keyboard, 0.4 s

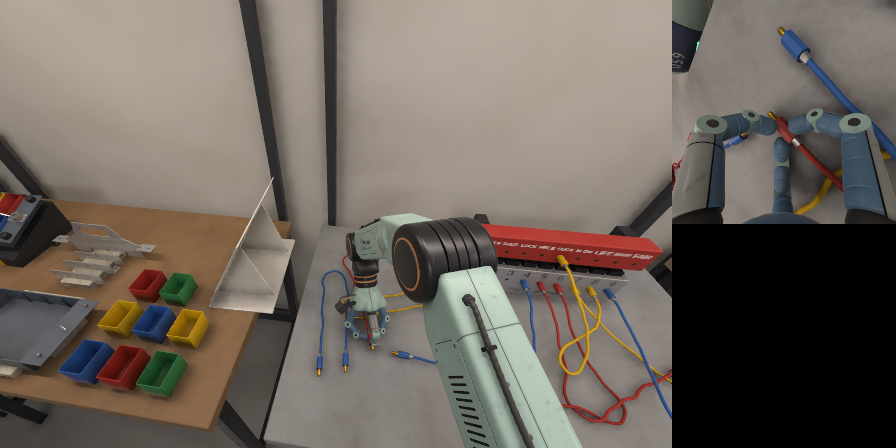R 92 699 338, 10 79 -61, -13 62 78, 17, tips 0 -17 131, 15 6 130, -14 5 130. Base. Camera 1565, 0 66 75, 100 0 0

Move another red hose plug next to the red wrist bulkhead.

> r10 x4 middle -1 1 2
